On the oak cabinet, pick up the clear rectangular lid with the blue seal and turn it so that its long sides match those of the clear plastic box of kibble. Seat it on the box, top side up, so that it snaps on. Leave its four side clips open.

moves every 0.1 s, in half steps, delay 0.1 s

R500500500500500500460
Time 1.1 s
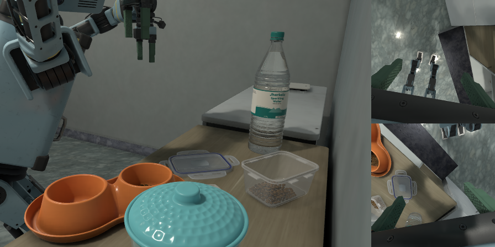C517 R466502453499600500450499586110e427464389 L460527544499600501550501413110e406486598

R506504495500508500460e508506497
R515512490500520500460e518516491
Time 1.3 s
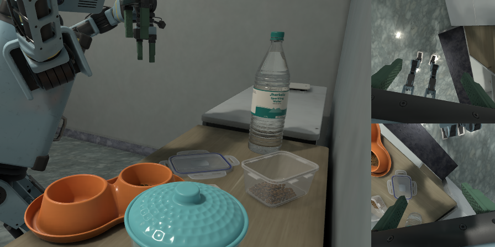C517 R466502453499600500450500587095e427464389 L460527544499600501550501413110e406486598

R529526485500538500460e516518488
R543538476500558500460e504510492
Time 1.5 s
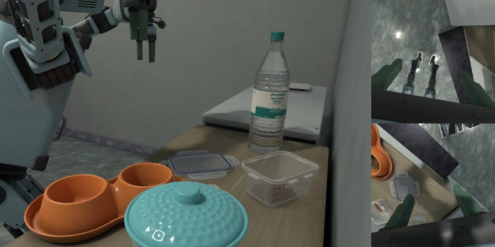C517 R468504452499600500459499591066e428466388 L460527544499600501550501413110e406486598

R547546473502574499463e492500496
R549550471502582499500e492496499
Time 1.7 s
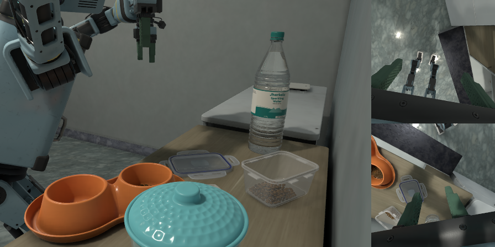C517 R473509449499600500484499599037e429467387 L460527544499600501550501413110e406486598

R546552471500586500500e506506495
R546554474500590500500e510508497
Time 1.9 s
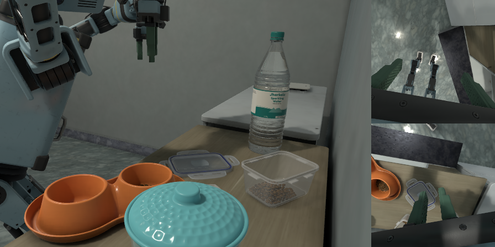C517 R478515445499600501516499599022e428467387 L460526544500600501550501413110e406486598

R544556475500590500500e515512496
R540554476499588498500e510502503
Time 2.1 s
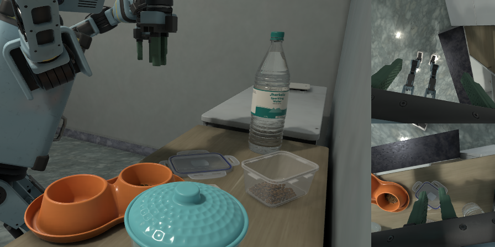C517 R483521443499600501548500588022e430468387 L460527544499600501550501413110e406486598

R537554478499588498500e508496507
R533554481502590499500e514502502
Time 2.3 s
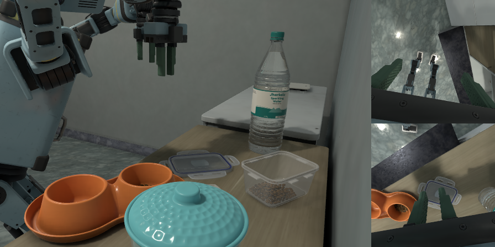C517 R488527440500600500575500566022e431469387 L460527544499600501550501413110e406486598

R532556482502590499500e513498507
R531558481500588500500e517498509
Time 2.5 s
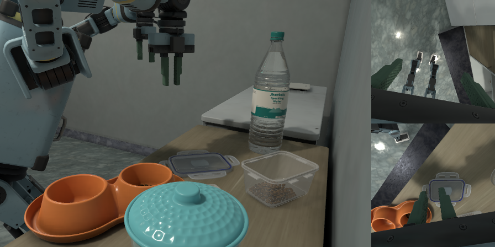C517 R491533438500600501593500537022e433469387 L460526544500600501550501413110e406486598

R529560482500588500500e523504507
R529560485500590497500e522496515
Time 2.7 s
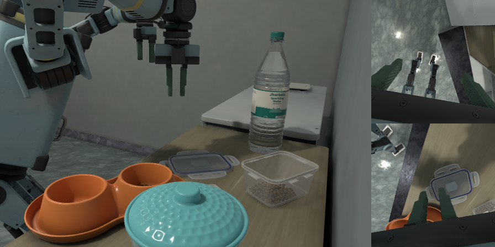C517 R494540436500600500600500504022e435468388 L460527544499600501550501413110e406486598

R526564487500590500500e525496518
R523566487500588500500e530508509
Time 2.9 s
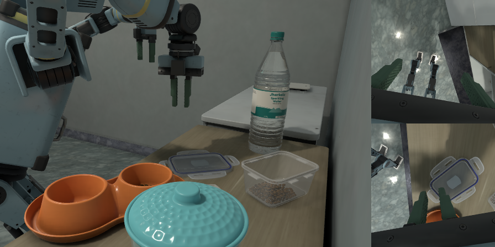C517 R497547434500600500595500470022e437468390 L460527544499600501550501413110e406486598

R521570488502588499500e533508512
R520574489502586499500
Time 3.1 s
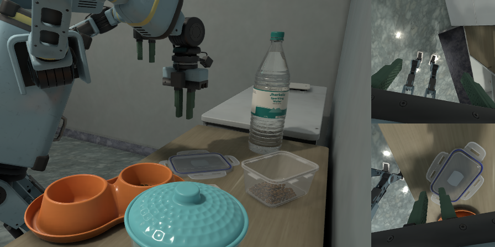C517 R500555433500600500580500440022e441469391 L460527544499600501550501413110e406486598

R515570490500578500500
R512562493500568500500
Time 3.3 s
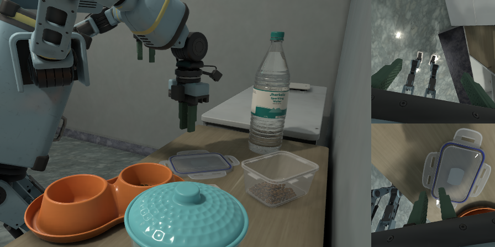C517 R502563431500600500557500418022e445469393 L460527544499600501550501413110e406486598

R508548497500552500500
R504534499502534499500
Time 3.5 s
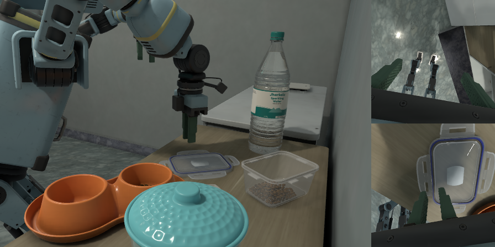C517 R503570431499600500536500407022e449469397 L460527544499600501550501413110e406486598

R502520499502518499500
R500508500500506500500
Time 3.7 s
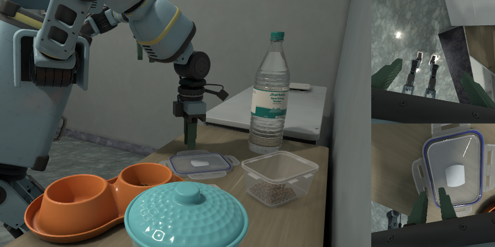C517 R503573430500600500526500403022e452469398 L460527544499600501550501413110e406486598

hold
hold
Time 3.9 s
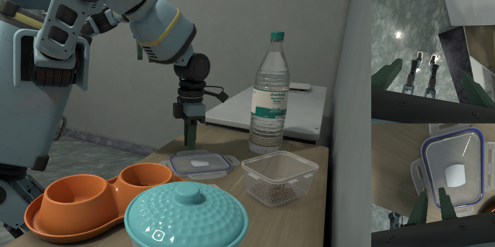C517 R503573430500600500524500403022e452469399 L460527544499600501550501413110e406486598

R500500500500500500495
R500502500
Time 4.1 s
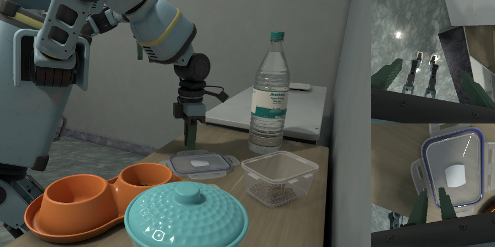C517 R503573430500600500524500403022e452469399 L460527544499600501550501413110e406486598

R498506501
R498510501
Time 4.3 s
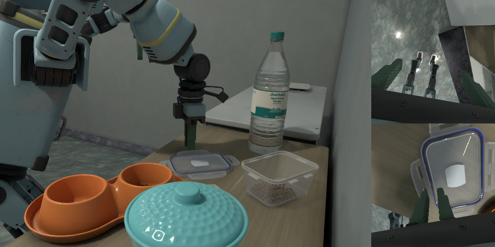C517 R503574430500600500524500403017e452469399 L460527544499600501550501413110e406486598

R497512500
R499512498
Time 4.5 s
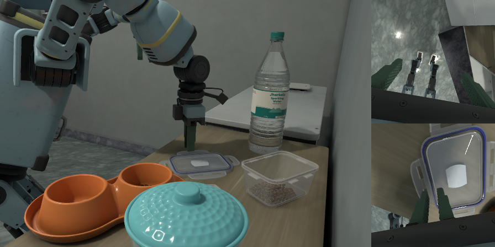C517 R503575431500600500524500403017e453470399 L460527544499600501550501413110e406486598

R499510498
R500510500
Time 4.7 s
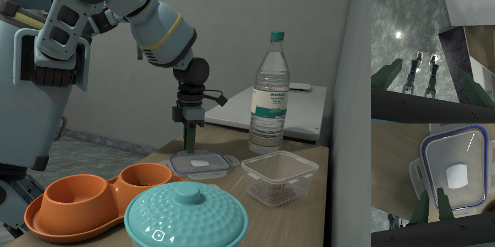C517 R503576430500600500524500403017e453470399 L460527544499600501550501413110e406486598

R500510500
R500508500
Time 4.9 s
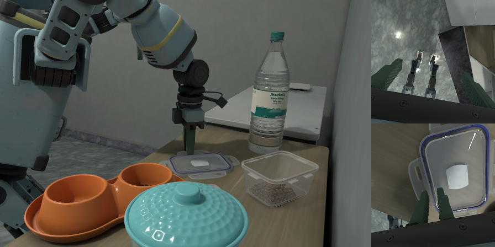C517 R503577430500600500524500403017e454471399 L460527544499600501550501413110e406486598

R500506500
R500504500
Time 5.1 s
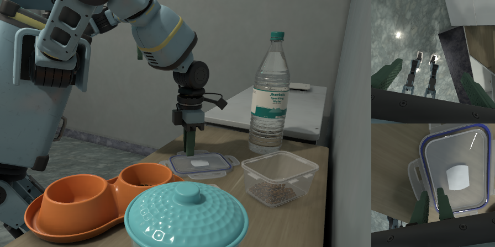C517 R503578430500600500524500403017e455471399 L460527544499600501550501413110e406486598

R500504500
hold
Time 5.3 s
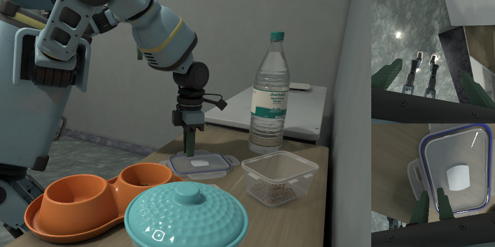C517 R503579430500600500524500403017e455471399 L460527544499600501550501413110e406486598

R500502500
R500502500
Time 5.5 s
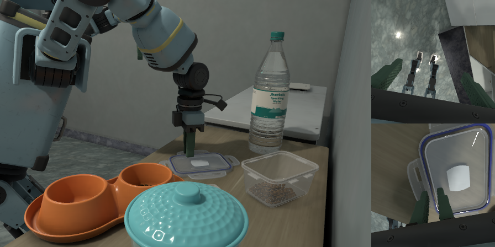C517 R503579430500600500524500403017e455471399 L460527544499600501550501413110e406486598

R500504500
hold
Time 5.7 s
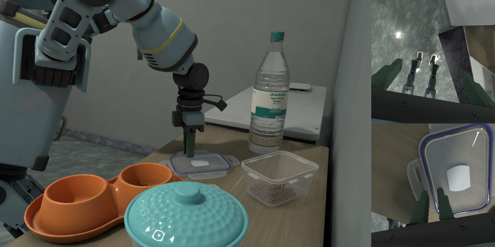C517 R503579430500600500524500403017e455471399 L460527544499600501550501413110e406486598

hold
R500500500502500499483
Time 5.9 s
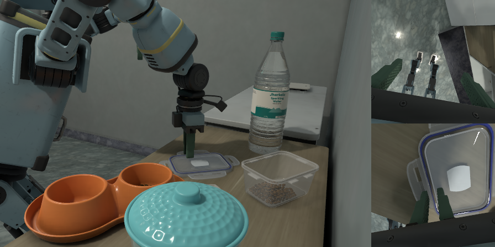C517 R503579430500600500524500403017e455472400 L460527544499600501550501413110e406486598

hold
R500500500500500500500
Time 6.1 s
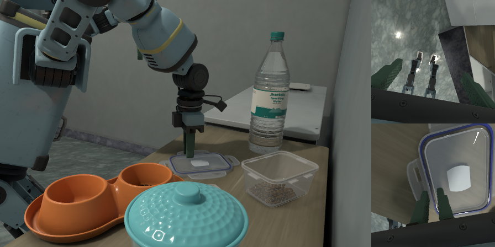C517 R503579430500600501524501403009e455472399 L460527544499600501550501413110e406486598

hold
hold
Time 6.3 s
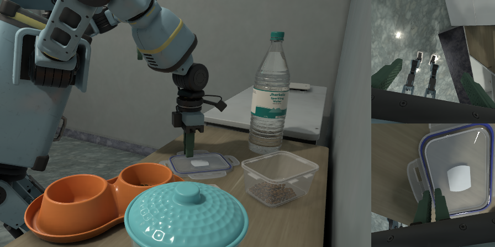C517 R503579430500600500524500403008e455472399 L460527544499600501550501413110e406486598

hold
R500494500
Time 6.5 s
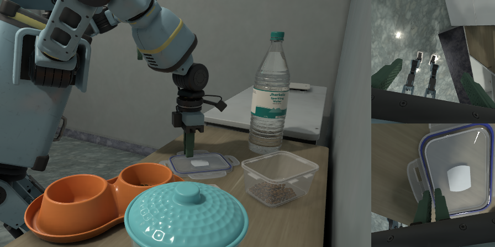C517 R503579430500600500524500403008e455472399 L460527544499600501550501413110e406486598

R500484500
R500470500
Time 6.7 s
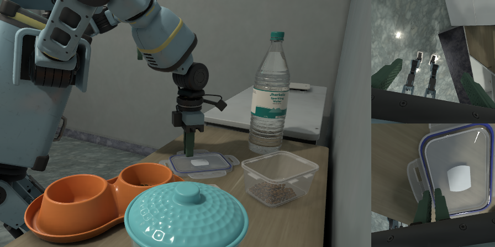C517 R503578430500600500524500403008e455471399 L460527544499600501550501413110e406486598

R500458500
R500450500e473488488
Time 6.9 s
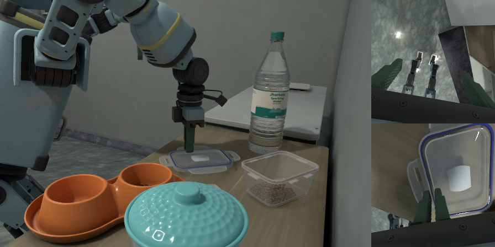C517 R503575430500600500524500403008e453470399 L460527544499600501550501413110e406486598

R500448500e473498478
R500456500e478500482
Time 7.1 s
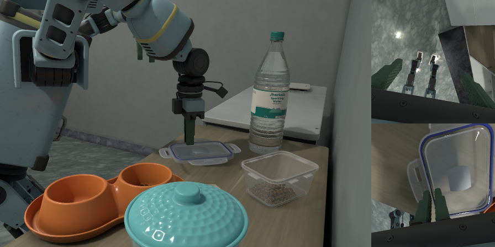C517 R503569430500600500524500403008e450469398 L460527544499600501550501413110e406486598

R500468500
R500484500
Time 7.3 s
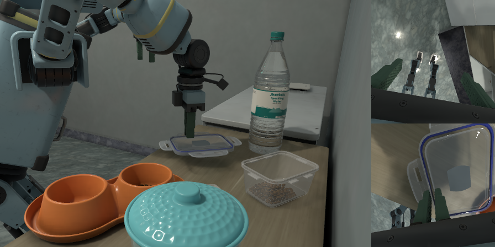C517 R503564430500600501524501403008e447469395 L460527544499600501550501413110e406486598

R500494500
hold
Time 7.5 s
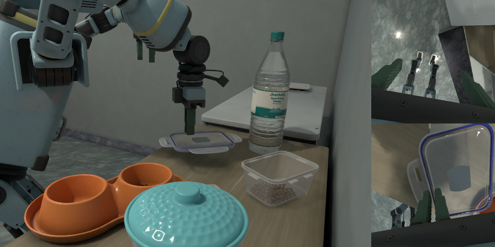C517 R503563430500600500524500403008e446468395 L460527544499600501550501413110e406486598

hold
R503490498
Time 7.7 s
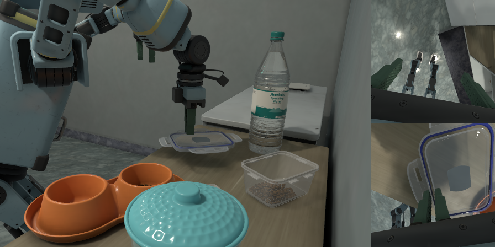C517 R503563430500600500524500403008e446468395 L460527544499600501550501413110e406486598

R508478494
R519466482499496498500
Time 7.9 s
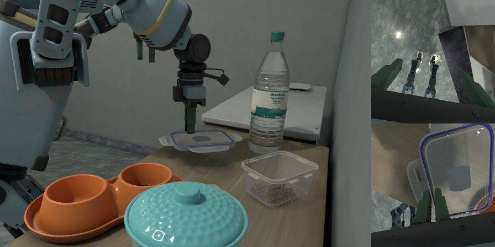C517 R503561430500600500524500403008e446468395 L460527544499600501550501413110e406486598

R532458469499492498500
R551460454500486500500
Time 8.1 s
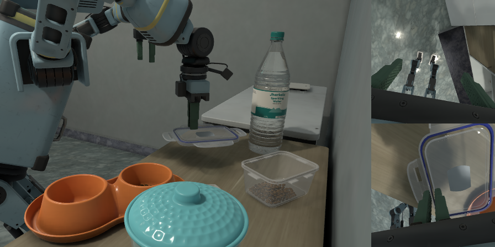C517 R506557427500600500526500404008e445468394 L460527544499600501550501413110e406486598

R565468440500480500500
R573480434500478500500
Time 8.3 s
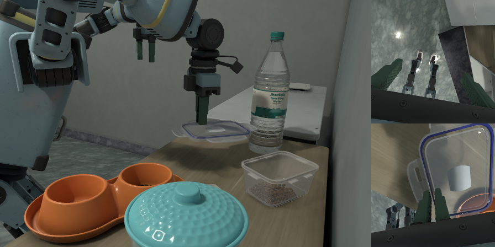C517 R512553422500600501532500405008e445470393 L460527544500600501550501413110e406486598

R574490433497478500500
R574498436497478500500
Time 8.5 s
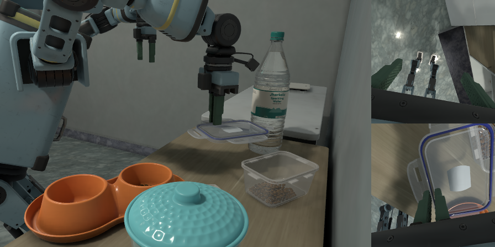C517 R520551414500600501540501409008e448474391 L460527544499600501550501413110e406486598

R571502438499482498500
R560504444499488498500
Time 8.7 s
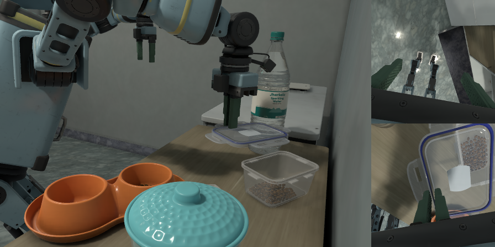C517 R528551407499600500548501412008e453479391 L460527544500600501550501413110e406486598

R549504456499494498500
R533504471
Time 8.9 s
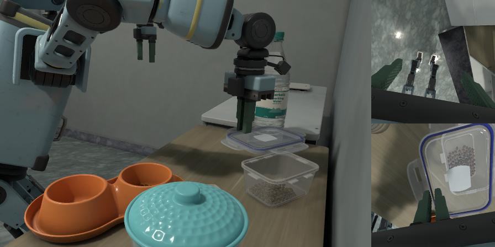C517 R534552401500600500551500414008e458483391 L460527544499600501550501413110e406486598

R522502483499498498500
R511500491
